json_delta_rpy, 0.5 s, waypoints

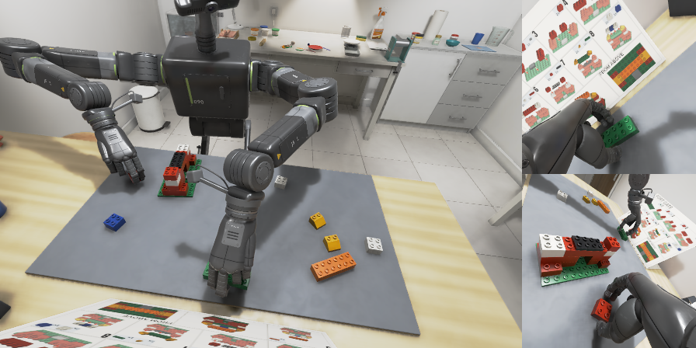R 448 -170 36, 0 0 -100, 76 65 0, 43, tips 15 17 125, 24 76 126, 7 76 125, -10 40 66, -21 39 60. L 731 126 36, 0 1 -100, -97 23 0, 42, tips 15 -18 125, 24 -76 125, 6 -76 125, -10 -40 66, -21 -39 60. Base. Camera 965 172 525, -74 3 -68, -1 100 5

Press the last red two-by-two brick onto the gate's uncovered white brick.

{"right": {"position": {"x": -0.2, "y": -0.7, "z": -7.4}, "rotation": {"roll": 0.0, "pitch": -0.1, "yaw": 0.0}, "grip": 0.15, "thumb": {"thumb_x": 0.1, "thumb_y": 9.8, "thumb_z": 0.0}, "index": {"index_x": 0.0, "index_y": -8.8, "index_z": 0.0}, "middle": {"middle_x": 0.0, "middle_y": -9.0, "middle_z": 0.1}, "ring": {"ring_x": 0.0, "ring_y": 0.1, "ring_z": 0.1}, "little": {"little_x": 0.2, "little_y": 0.0, "little_z": 0.0}}, "left": {"position": {"x": 0.1, "y": 0.2, "z": -7.3}, "rotation": {"roll": 0.0, "pitch": -0.2, "yaw": 0.0}, "grip": 0.21, "thumb": {"thumb_x": 1.1, "thumb_y": -15.6, "thumb_z": -3.0}, "index": {"index_x": -0.9, "index_y": 12.8, "index_z": -1.6}, "middle": {"middle_x": 0.0, "middle_y": 10.1, "middle_z": -1.7}, "ring": {"ring_x": -0.5, "ring_y": 0.0, "ring_z": -0.1}, "little": {"little_x": 0.3, "little_y": 0.0, "little_z": -0.3}}}
